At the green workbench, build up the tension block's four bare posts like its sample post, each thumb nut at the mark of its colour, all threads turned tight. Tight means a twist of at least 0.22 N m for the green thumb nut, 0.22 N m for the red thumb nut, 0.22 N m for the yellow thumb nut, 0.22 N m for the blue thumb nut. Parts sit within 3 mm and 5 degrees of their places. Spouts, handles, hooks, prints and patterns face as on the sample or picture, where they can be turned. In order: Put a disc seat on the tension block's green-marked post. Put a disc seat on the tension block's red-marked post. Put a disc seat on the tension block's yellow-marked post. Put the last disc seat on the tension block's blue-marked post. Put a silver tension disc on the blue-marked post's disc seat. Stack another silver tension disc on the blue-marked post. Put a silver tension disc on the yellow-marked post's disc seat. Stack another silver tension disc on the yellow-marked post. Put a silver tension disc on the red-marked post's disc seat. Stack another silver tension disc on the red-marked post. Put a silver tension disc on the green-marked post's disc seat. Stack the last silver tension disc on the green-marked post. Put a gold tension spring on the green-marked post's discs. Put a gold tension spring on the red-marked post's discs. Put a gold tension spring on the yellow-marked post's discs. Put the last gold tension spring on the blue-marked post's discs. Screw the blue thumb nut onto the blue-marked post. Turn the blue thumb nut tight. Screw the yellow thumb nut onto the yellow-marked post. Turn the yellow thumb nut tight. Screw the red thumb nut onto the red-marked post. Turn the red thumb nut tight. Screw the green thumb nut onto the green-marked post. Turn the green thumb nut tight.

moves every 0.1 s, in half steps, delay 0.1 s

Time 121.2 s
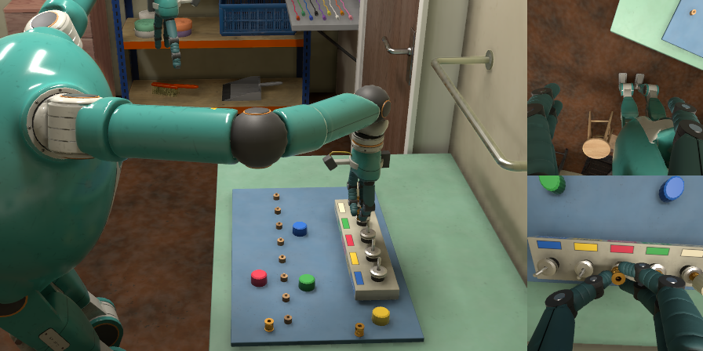C529 R550694555499600500488500599005t500489645i512512646m488512646e499626502 L445644652500600500533500406126t500575645i512426647m488426647e399599710

R513506505500510500500
R506510502
hold
hold
hold
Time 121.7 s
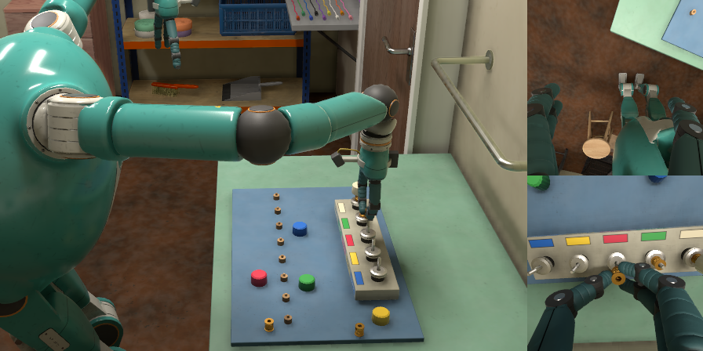C529 R553695556500600500497500600005t500489645i512512646m488512646e500627506 L445644652500600500533500406126t500575645i512426647m488426647e399599710

R501504498
R499508497
R499512497
R500514500
R500522500
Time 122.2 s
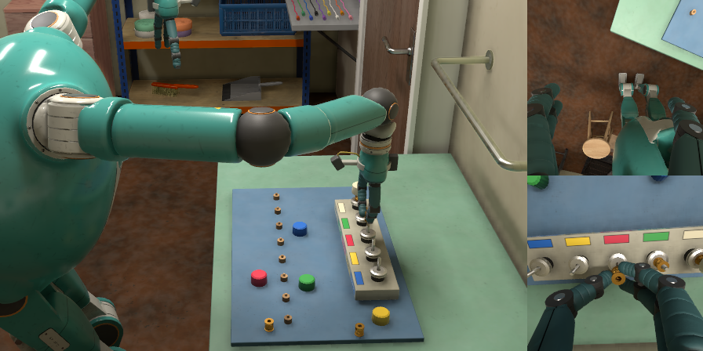C529 R553697556500600500497500600005t500489645i512512646m488512646e500628505 L445644652500600500533500406126t500575645i512426647m488426647e399599710

R500530500
R500526500
R500520500t500505498i500495498m500495498
R500512500t500502499i500498499m500498499
R500506500t500499500i500501500m500501500
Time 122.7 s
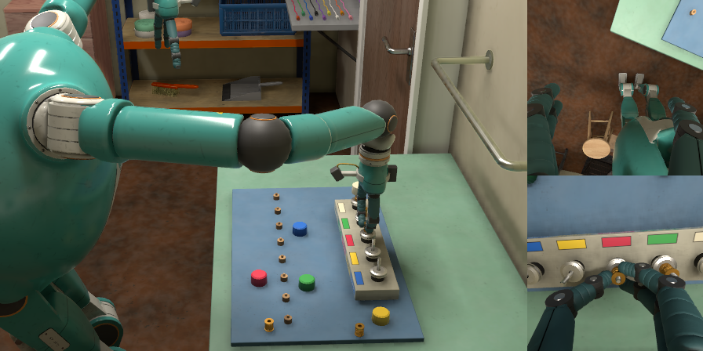C529 R553703556500600500497500600006t500489645i512512646m488512646e500631506 L445644652500600500533500406126t500575645i512426647m488426647e399599710

Rt500498500i500502500m500502500
Rt500497500i500504500m500503500
Rt500496500i500504500m500504500
Rt500495500i500505500m500505500
Rt500496500i500502500
